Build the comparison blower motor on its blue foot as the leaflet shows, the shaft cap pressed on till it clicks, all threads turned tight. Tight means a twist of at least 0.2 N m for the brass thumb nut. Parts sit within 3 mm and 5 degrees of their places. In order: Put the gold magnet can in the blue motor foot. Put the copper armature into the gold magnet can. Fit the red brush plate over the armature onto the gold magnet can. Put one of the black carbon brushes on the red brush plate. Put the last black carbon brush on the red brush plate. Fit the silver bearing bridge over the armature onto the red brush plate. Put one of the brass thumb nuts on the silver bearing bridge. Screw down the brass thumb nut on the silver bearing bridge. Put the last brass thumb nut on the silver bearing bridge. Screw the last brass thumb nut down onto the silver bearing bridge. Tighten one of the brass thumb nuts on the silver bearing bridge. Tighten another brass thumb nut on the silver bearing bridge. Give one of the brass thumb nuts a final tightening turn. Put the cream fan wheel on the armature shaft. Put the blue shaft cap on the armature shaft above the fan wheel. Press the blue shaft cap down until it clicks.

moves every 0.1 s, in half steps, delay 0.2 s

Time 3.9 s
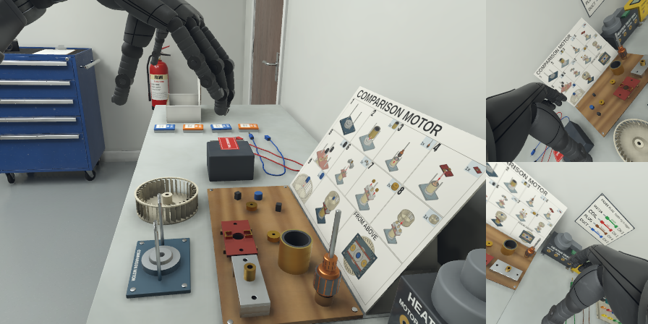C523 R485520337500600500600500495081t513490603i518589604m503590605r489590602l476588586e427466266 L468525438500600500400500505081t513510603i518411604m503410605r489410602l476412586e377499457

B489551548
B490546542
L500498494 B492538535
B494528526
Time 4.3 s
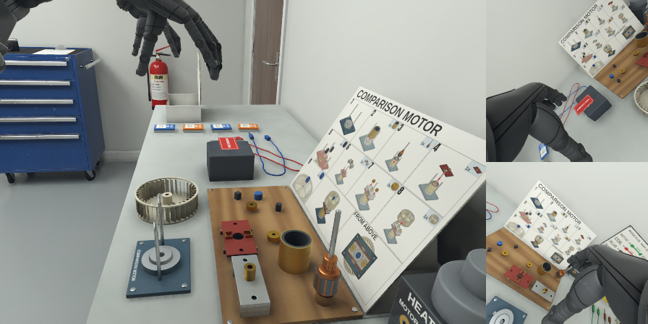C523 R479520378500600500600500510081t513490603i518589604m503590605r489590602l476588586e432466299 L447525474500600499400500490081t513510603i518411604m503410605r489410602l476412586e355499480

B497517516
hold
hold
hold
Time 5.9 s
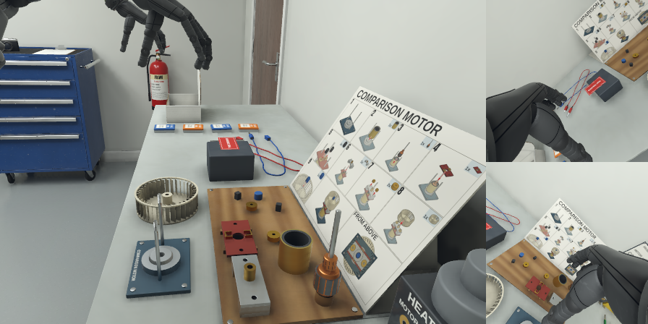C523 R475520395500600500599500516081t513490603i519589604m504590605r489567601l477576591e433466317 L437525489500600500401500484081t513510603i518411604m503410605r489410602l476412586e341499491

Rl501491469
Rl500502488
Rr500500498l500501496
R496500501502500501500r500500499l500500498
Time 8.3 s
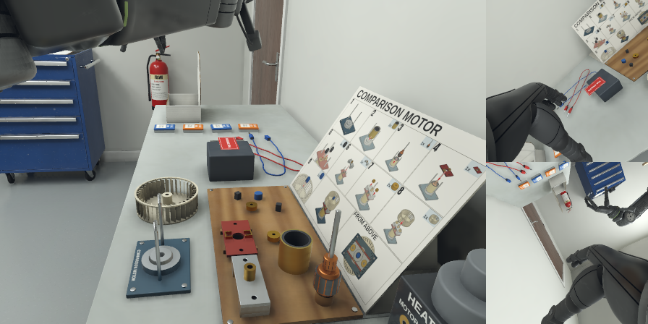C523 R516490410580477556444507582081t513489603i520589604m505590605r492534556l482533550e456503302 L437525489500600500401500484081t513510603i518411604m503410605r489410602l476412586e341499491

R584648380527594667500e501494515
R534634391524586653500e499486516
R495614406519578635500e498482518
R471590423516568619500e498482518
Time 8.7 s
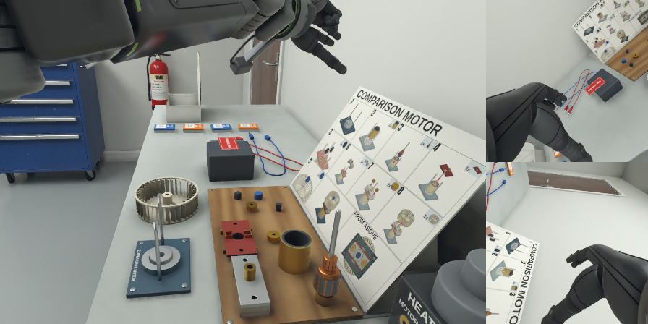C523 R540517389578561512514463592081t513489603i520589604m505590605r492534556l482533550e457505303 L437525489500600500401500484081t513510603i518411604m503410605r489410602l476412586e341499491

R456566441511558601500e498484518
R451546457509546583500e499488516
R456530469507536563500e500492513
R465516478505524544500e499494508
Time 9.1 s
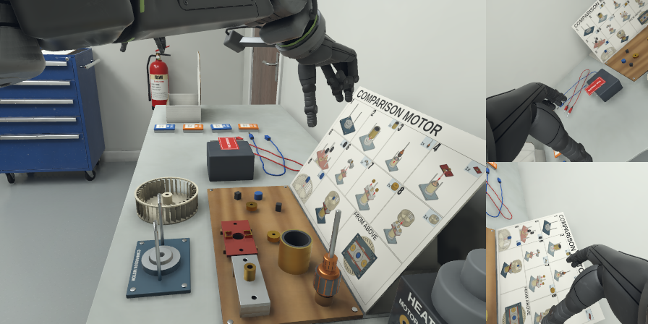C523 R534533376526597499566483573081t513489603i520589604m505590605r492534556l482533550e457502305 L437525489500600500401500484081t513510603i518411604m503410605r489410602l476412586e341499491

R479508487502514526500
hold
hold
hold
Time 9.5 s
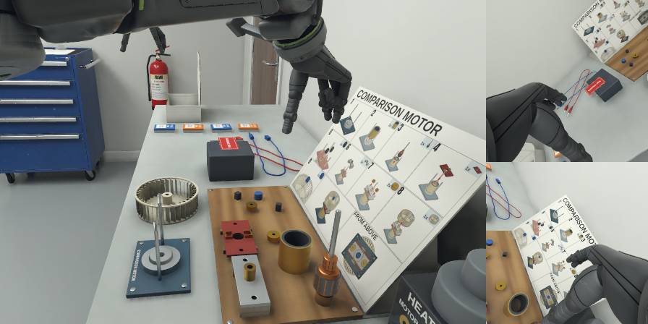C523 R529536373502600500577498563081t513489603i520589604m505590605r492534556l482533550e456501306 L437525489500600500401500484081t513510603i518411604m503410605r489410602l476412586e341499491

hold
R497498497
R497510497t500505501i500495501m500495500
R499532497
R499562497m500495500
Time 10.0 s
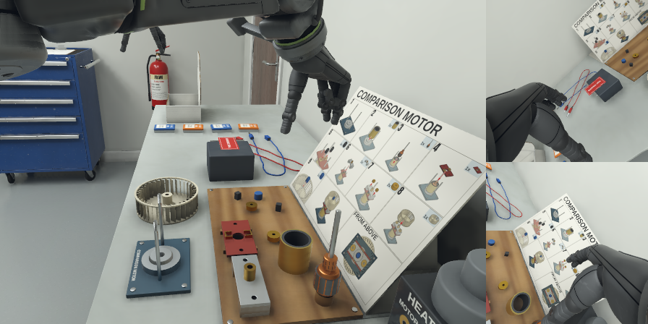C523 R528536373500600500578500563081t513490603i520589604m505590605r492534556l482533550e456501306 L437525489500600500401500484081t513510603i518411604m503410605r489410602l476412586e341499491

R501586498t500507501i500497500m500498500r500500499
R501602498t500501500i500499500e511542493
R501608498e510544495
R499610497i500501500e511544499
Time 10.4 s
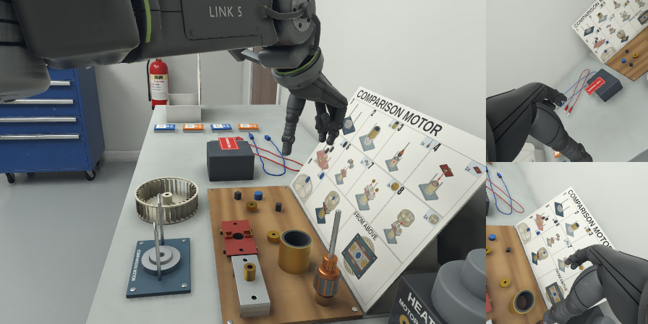C523 R528547373500600500578500563074t513497605i520583605m505584605r492534555l482533550e457504305 L437525489500600500401500484081t513510603i518411604m503410605r489410602l476412586e341499491

R498610499e510548501
R498602499r500500501e511548506
R498586499e508540507
R498562499
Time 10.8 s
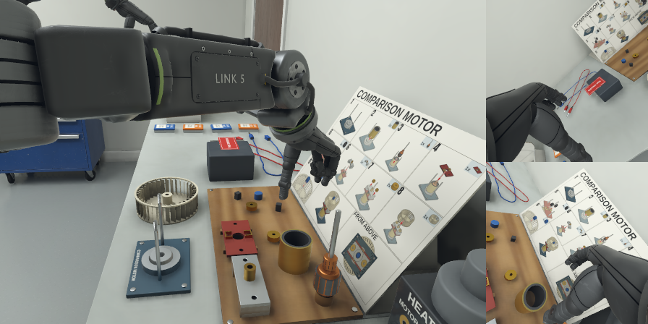C523 R529565373500600500578500563076t513495604i520583605m505584605r492534555l482533550e459512304 L437525489500600500401500484081t513510603i518411604m503410605r489410602l476412586e341499491

R499534497
hold
hold
hold
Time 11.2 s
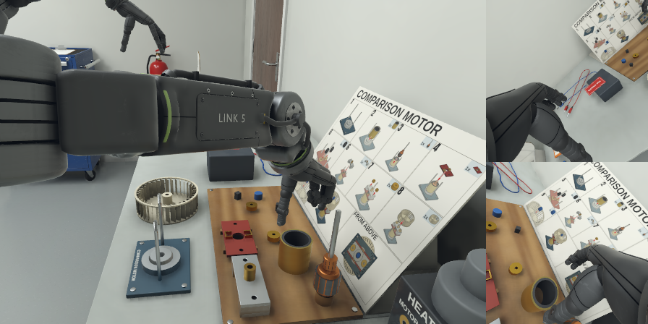C523 R529575373500600500578500563076t513495604i520583605m505584605r492534556l482533550e460517305 L437525489500600500401500484081t513510603i518411604m503410605r489410602l476412586e341499491

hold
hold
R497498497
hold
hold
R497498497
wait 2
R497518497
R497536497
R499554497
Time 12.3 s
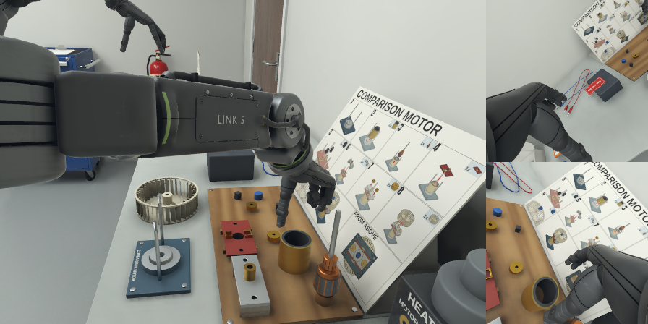C523 R529575373500600500578500563076t513495604i520583605m505584605r492534556l482533550e460517305 L437525489500600500401500484081t513510603i518411604m503410605r489410602l476412586e341499491

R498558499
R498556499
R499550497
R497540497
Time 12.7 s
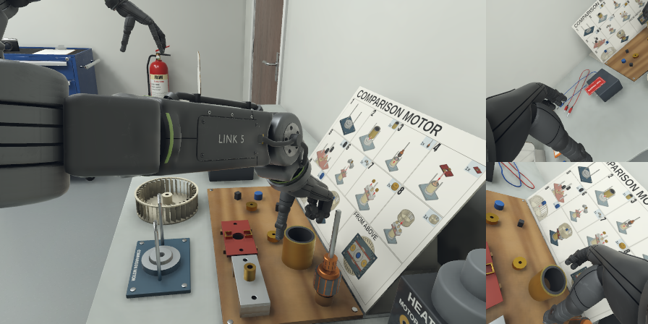C523 R529583373500600500578500563076t513495604i520583605m505584605r492534556l482533550e460521305 L437525489500600500401500484081t513510603i518411604m503410605r489410602l476412586e341499491

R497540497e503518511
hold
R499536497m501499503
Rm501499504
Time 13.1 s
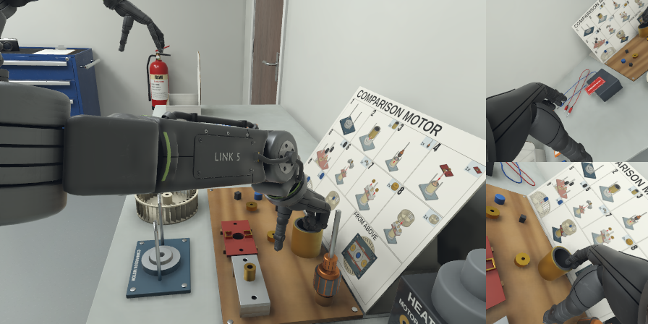C523 R528587373503600501578497563076t513495604i520583605m505585603r492534556l482533550e460524306 L436524489500600500401500484081t513510603i518411604m503410605r489410602l476412586e341499491

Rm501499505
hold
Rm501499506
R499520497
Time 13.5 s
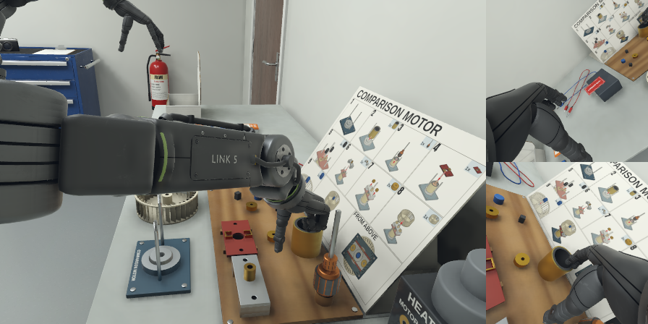C523 R529587373505600503578495562076t513495604i520583605m505584602r492534556l482533550e460524305 L436525489500600500401500484081t513510603i518411604m503410605r489410602l476412586e341499492

R499500497m501499506
R499476497
R499450497 L506500500
R501432503496492507500
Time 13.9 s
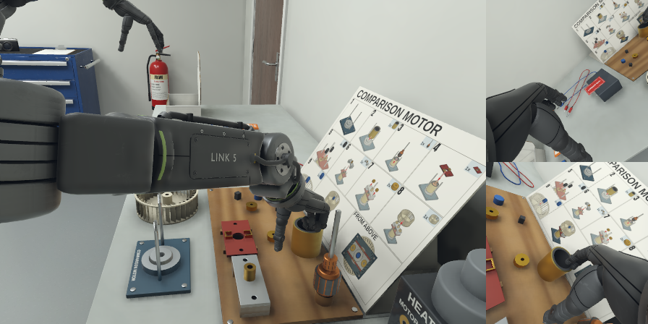C523 R529586373504600503578495562076t513495604i520583605m505584606r492534556l482533550e460523305 L436525489500600500401500484081t513510603i518411604m503410605r489410602l476412586e341499492

R504424512499480504500m500500498
R512436527499468502500m500500497
R527458547500460500500
R533484555500458500500
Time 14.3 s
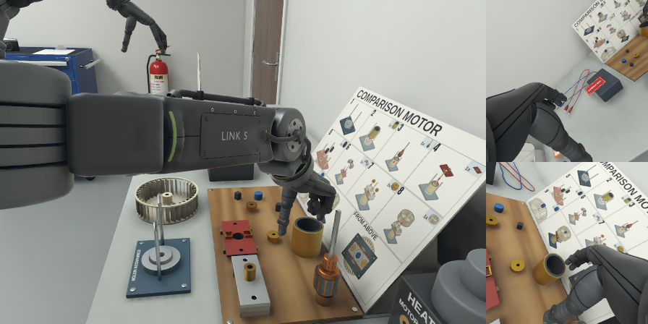C523 R529579374501600500577500564075t513495604i520583605m506583609r492534556l482533550e460520305 L437525489499600500401499484081t513510603i518411604m503410605r489410602l476412586e341499491

R530508550500460500500m500501499
R517516531500468500500
R506514513
hold
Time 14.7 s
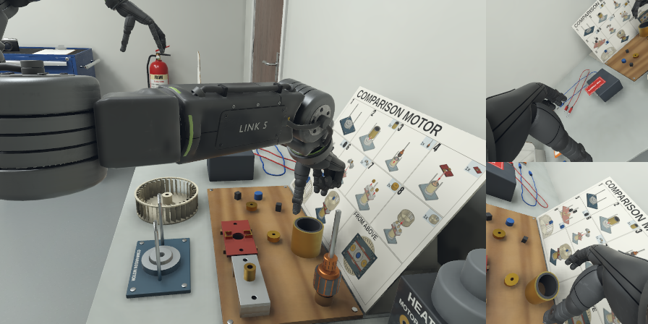C523 R534573382500600500559500581075t513495604i520583605m506583606r492534556l482533550e462525319 L437525489500600500401500484081t513510603i518411604m503410605r489410602l476412586e341499491

hold
hold
hold
R498518499
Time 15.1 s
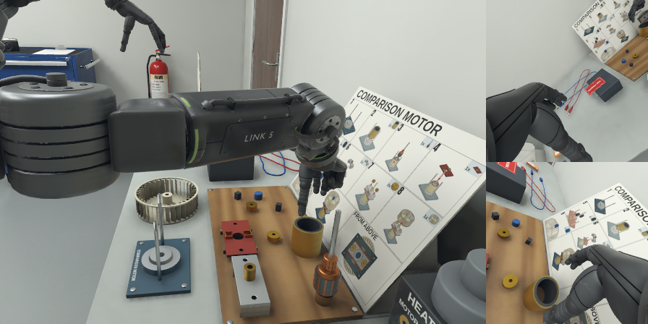C523 R535575384500600500552500585076t513495604i520583605m506584605r492534556l482533550e462527324 L437525489500600500401500484081t513510603i518411604m503410605r489410602l476412586e341499491

R498536499
R498552499
R498558499
R498556499
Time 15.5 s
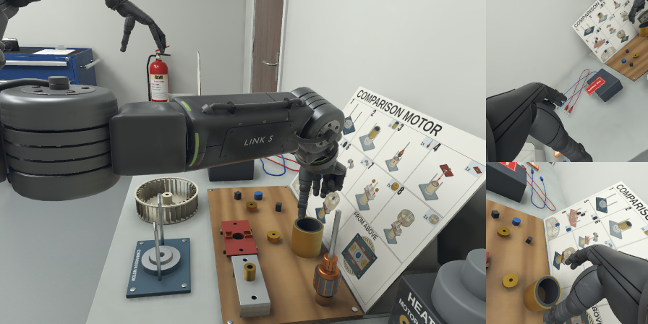C523 R535577384500600500552500585076t513495604i520583605m506584605r492534556l482533550e462529325 L437525489500600500401500484081t513510603i518411604m503410605r489410602l476412586e341499491

R496552499
R496542499
R497532497
R497518497
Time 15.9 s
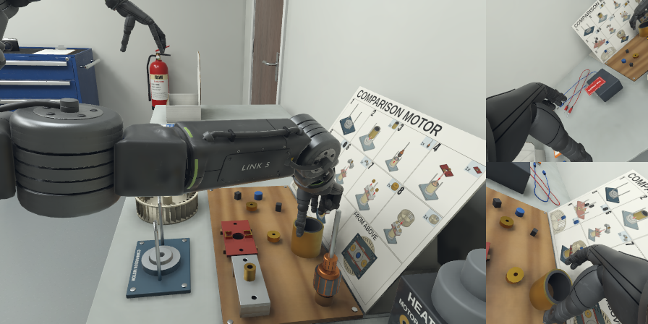C523 R536587384500600500552500585076t513495604i520583605m506584605r492534556l482533550e461534327 L437525489500600500401500484081t513510603i518411604m503410605r489410602l476412586e341499491

hold
hold
hold
hold
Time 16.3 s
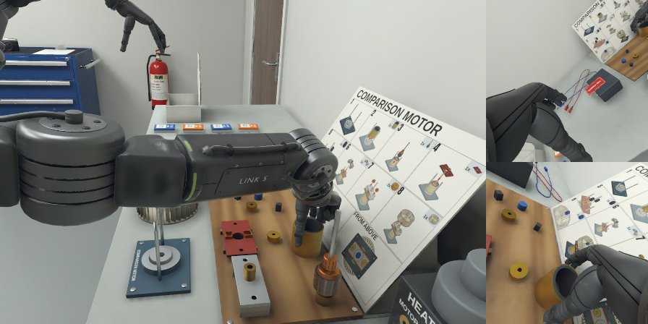C523 R536591384500600500552500585076t513495604i520583605m506584605r492534556l482533550e461537328 L437525489500600500401500484081t513510603i518411604m503410605r489410602l476412586e341499491

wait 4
Rt500506500i500495500m500495500
hold
Ri500495500m500495500
Rt500505500i500495500m500495500
Rt500506500i500495500m500495500
Rt500506500i500495500m500495500
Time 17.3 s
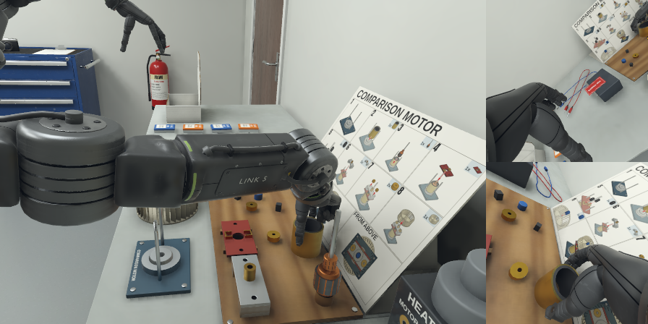C523 R536591384500600500552500585066t513500604i520579605m506580605r492534556l482533550e461537328 L437525489500600500401500484081t513510603i518411604m503410605r489410602l476412586e341499491

Rt500505500i500495500m500495500
Rt499500500i500495500m500495500
Rt500499500i500495500m500495500
Rt500501500i501500500m499500500
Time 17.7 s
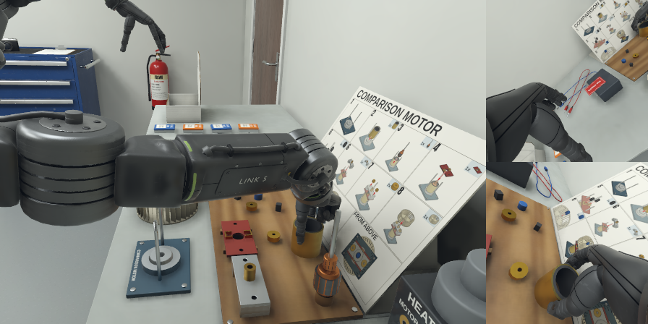C523 R536591384500600500552500585054t513506604i520572605m506573605r492534556l482533550e461537328 L437525489500600500401500484081t513510603i518411604m503410605r489410602l476412586e341499491

Rt501514499i500496500m500496499r500500499l501500499
Rt502526497i499491499m500491498r500500497l501500498
Rt502532494i498485498m500485497
Rl501500498
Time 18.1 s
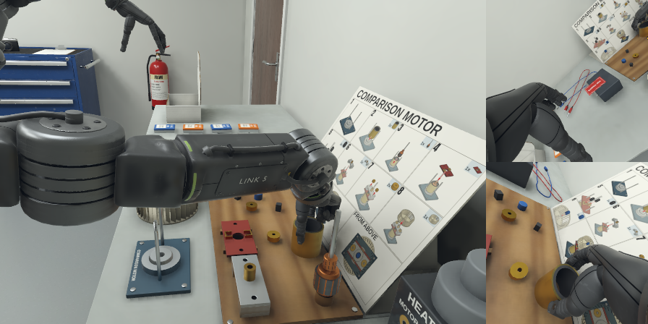C523 R536591384500600500552500585051t513507604i520570605m505571605r492534555l482533550e461537328 L437525489500600500401500484081t513510603i518411604m503410605r489410602l476412586e341499491

Rt501531493i499482497m499483496r500500498l500500498
Rr500500498
R495488496i499483498r500500498l500500498
R495470496e503476490
R483450494501504498500r500500498l500501498
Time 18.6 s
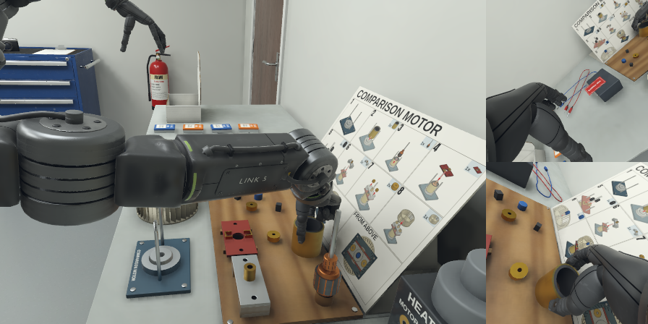C523 R536591384500600500552500585048t513509605i520569605m505570605r492534552l482533547e461537328 L437525489500600500401500484081t513510603i518411604m503410605r489410602l476412586e341499491

R457438490500508500500
R430436483500512500500
R408442478502512501500m500484496r500501498l500501498
R398446477502514501500
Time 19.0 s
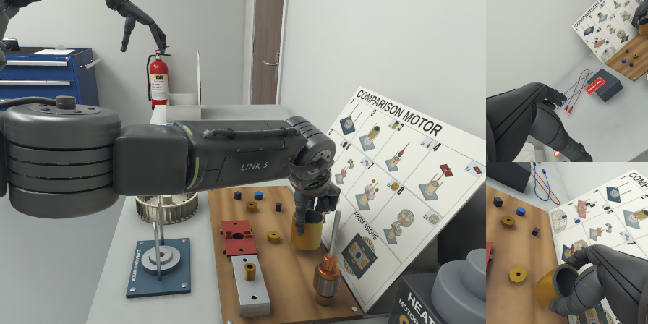C523 R534585384500600500554500584048t512509605i520569605m505570605r492534550l482534545e462531322 L437525489500600500401500484081t513510603i518411604m503410605r489410602l476412586e341499491

R394450478501514503500
R391450479501514503500e474428426
R393450480499512502500t503531492r499501499
R394450478499512502500
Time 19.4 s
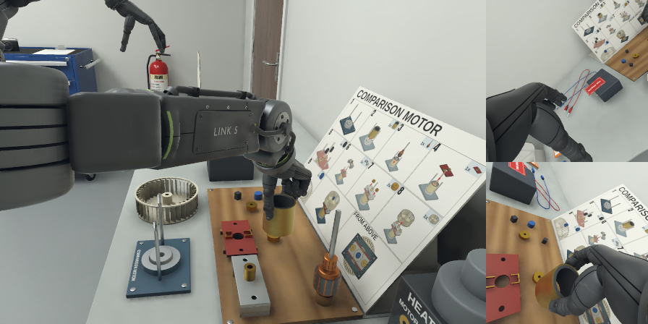C523 R519577381501600500560500580048t512509605i520569605m505570605r492534548l482535543e460519304 L437525489500600500401500484081t513510603i518411604m503410605r489410602l476412586e341499491

R394450478499512502500
R394450478499514502500
R394450478500514500500e467456453
R396450478500514500500e467458460
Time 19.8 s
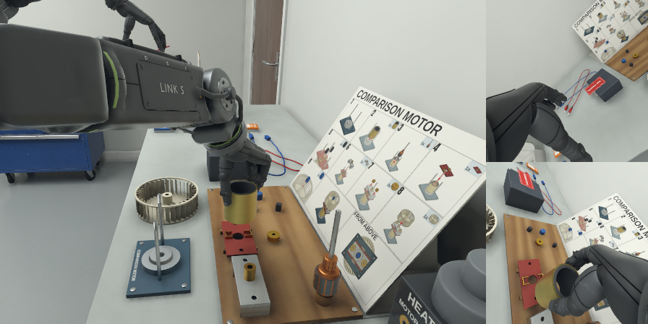C523 R501569378500600500566500575048t513509604i520569605m505570605r491535547l482535543e455509293 L437525489500600500401500484081t513510603i518411604m503410605r489410602l476412586e341499491

R396450478500514500500e468460464
R397454479499514502500e470466469
R399462480499514502500e473470474
R419484484500512500500e482482484
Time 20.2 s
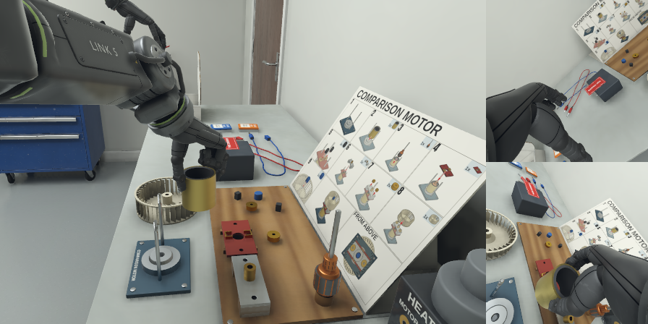C523 R484561374501600500572500570048t513509604i520569605m505570605r491535547l482535543e449502286 L437525489500600500401500484081t513510603i518411604m503410605r489410602l476412586e341499491

R449512490500508500500e496502492
R477526494e504510499
R492522498e506510502
Re504504501
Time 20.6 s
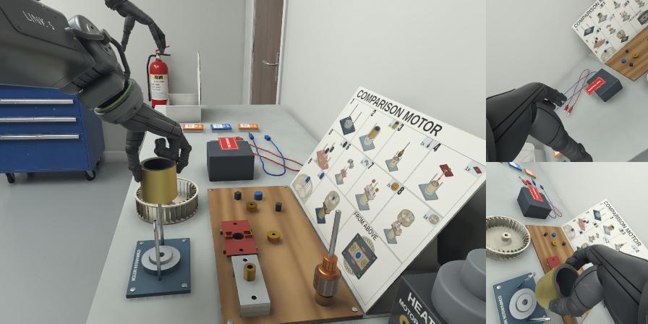C523 R470558372501600500576500564048t513509604i520569605m505570605r491535547l482535543e446498282 L436525489500600500401500484081t513510603i518411604m503410605r489410602l476412586e341499492

hold
R497498497
hold
R499500497
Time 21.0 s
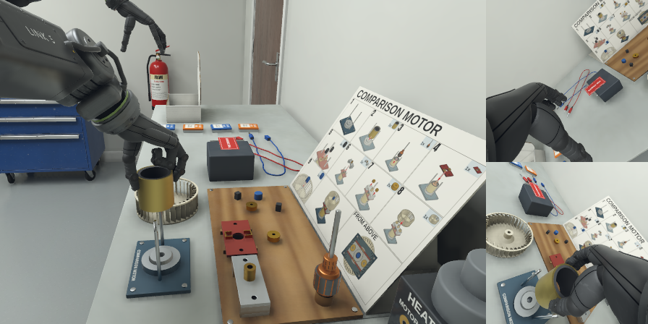C523 R470561372500600500577500564048t513509604i520569605m505570605r491535547l482535543e447500283 L437525489500600500401500484081t513510603i518411604m503410605r489410602l476412586e341499492

R501514498502500501500
R501530496
R499550496
R499562496
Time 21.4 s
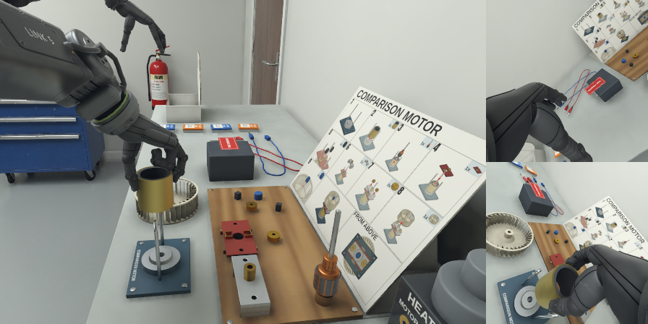C523 R470562372500600500577500564048t513509604i520569605m505570605r491535547l482535543e447500283 L437525489500600500401500484081t513510603i518411604m503410605r489410602l476412586e341499491

R499570497e518536510
R499572497e517538512
R496572499e517540512
R496570499e516544509
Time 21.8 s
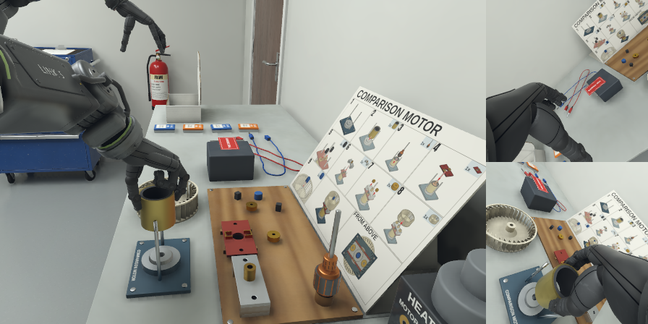C523 R470571371500600500577500564048t513509604i520569605m505570605r491535547l482535543e449506283 L437525489500600500401500484081t513510603i518411604m503410605r489410602l476412586e341499491

R497558497e512538508
R497544497e509530505
R497532497e506522502
R499524497e505516504
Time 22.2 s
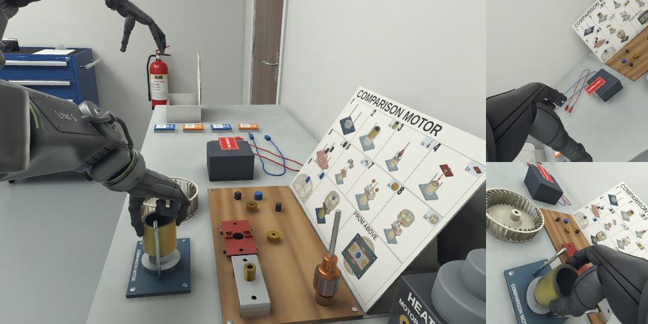C523 R470583372500600500577500564048t513509604i520569605m505570605r491535547l482535543e452513285 L437525489500600500401500484081t513510603i518411604m503410605r489410602l476412586e341499491

R499516497
R498506499
hold
hold
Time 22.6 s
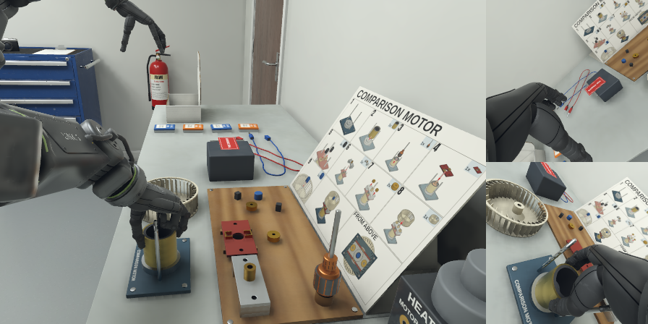C523 R470588371500600500577500564048t513509604i520569605m505570605r491535547l482535543e453516285 L437525489500600500401500484081t513510603i518411604m503410605r489410602l476412586e341499491

hold
R499500497t501516498i499492499m500492499
Rt500501500i500500501m500499500
Rt500499500i500501500m500501500
Rt500499500i500502500m500502500
Rt500499500i500502500m500502500
Rt500498500i500503500m500503500
Rt500491500i500508500m500508500r500499503l500500502
Ri500508500m500508500l500499503
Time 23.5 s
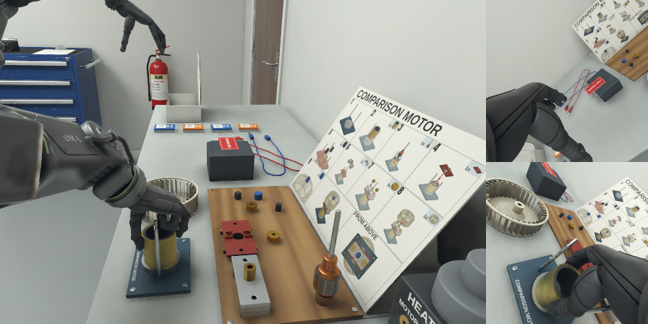C523 R470588371500600500577500564054t513506604i520572606m505572605r491535547l482535543e453516286 L437525489500600500401500484081t513510603i518411604m503410605r489410602l476412586e341499491

Rt500495500i499505500m500505500r500498504l500498505
Rm500501500r500500505
R499486497r500500504l500500503
R499464497t500501500l501500501
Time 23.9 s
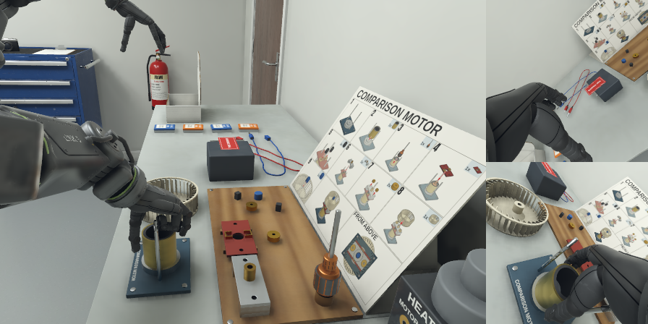C523 R470588371500600500577500564069t513498604i521579606m505580605r491534550l482534545e453516286 L437525489500600500401500484081t513510603i518411604m503410605r489410602l476412586e341499491

R501440496502500501500r500500502l501500501
R508420496504500501500l501500501
R529416488505500504500l500500501
R561420480506500506500l500500501e474456477
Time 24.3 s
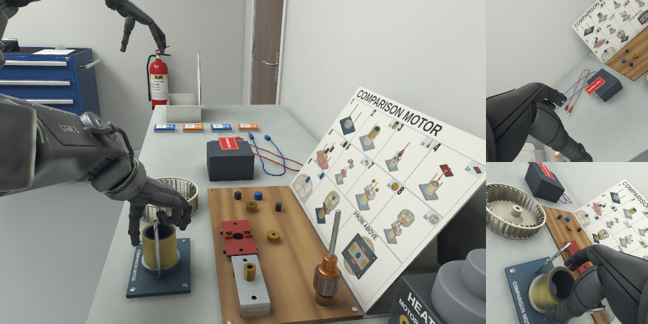C523 R470584371500600501577500564068t513499604i520580606m505580605r491534554l482533549e452513285 L437525489500600500401500484081t513510603i518411604m503410605r489410602l476412586e341499491

R589430472508500507500e476466477
R607434468510502508500e481478481
R612438465510502508500e487486487
R613438463510502508500
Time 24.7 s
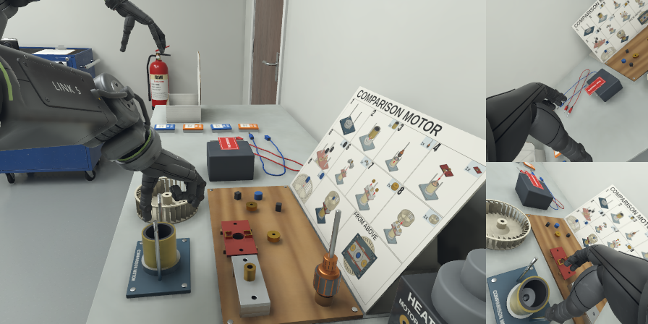C523 R478571369497600504577500564068t513499604i520580606m505580605r492534555l482533550e448506281 L436525489500600500401500484081t513510603i518411604m503410605r489410602l476412586e341499491

R610438465510500508500
R610438465510500508500
R610438465510500508500
R610440465510502508500
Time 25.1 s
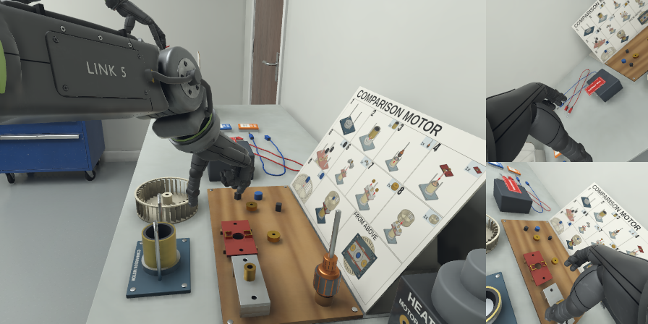C523 R497561364492599509577501563068t513499604i520580606m505580605r491534555l482533550e447505280 L437525489500600500401500484081t513510603i518411604m503410605r489410602l476412586e341499492

R610440465511502506500
R612440465511502506500
R612454465513500506500e542518577
R610482467514500509500e545528595
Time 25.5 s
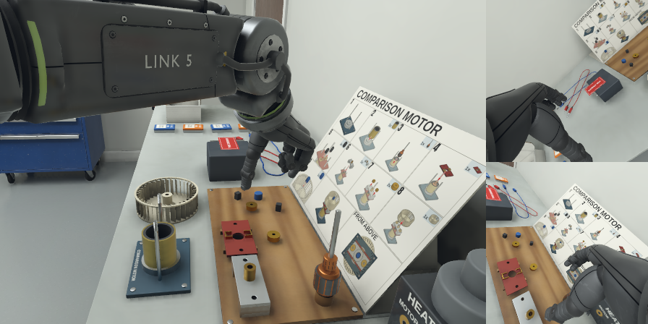C523 R516551358487598515578501563068t513499604i520580606m505580605r492534555l482533550e450508284 L437525489500600500401500484081t513510603i518411604m503410605r489410602l476412586e341499491

R592526471514500509500
R562572478514502509500
R532606487512502508500
R511620491510502508500
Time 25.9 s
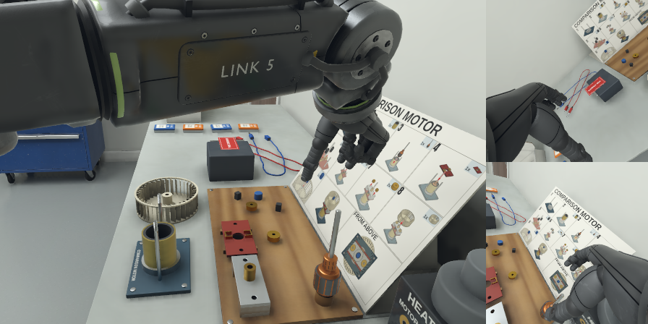C523 R534546353481596523577500563068t513499604i520580606m505580605r492534555l482533550e457512298 L437525489500600500401500484081t513510603i518411604m503410605r489410602l476412586e341499491

R502610494508502507500
R499590497
R498560499503500503500
R498532499
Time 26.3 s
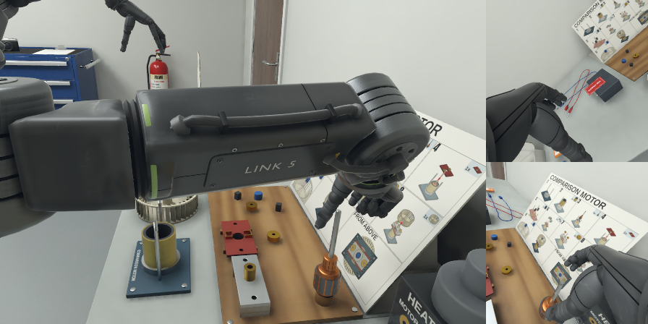C523 R538564352477593529578500563068t513499604i520580606m505580605r491534555l482533550e460524302 L437525489500600500401500484081t513510603i518411604m503410605r489410602l476412586e341499491

hold
hold
R497500497
hold
